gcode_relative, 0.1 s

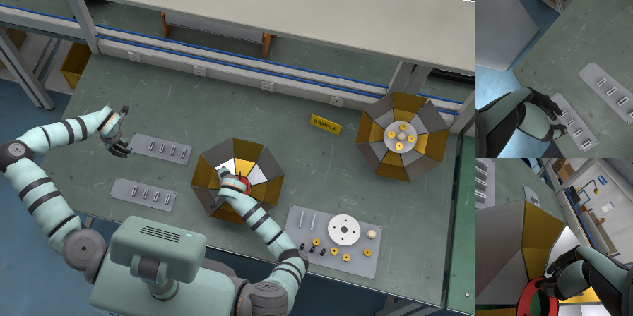R 466 -3 79, 10 -10 -99, 81 58 2, 18, tips 13 24 104, 18 54 105, 4 56 106. L 429 321 217, -1 -60 -80, 15 -80 59, 16, tips 13 -25 105, 20 -54 105, 6 -54 106. Base. Camera -142 -235 1718, 39 12 -91, 27 -96 -1

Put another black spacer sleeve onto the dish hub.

T1 G91 G1 X0.2 Y-0.3 Z2.5 A0.0 B0.0 C0.0 S19.1
T2 G91 G1 X0.0 Y0.0 Z0.0 A0.0 B0.0 C0.0 S16.7
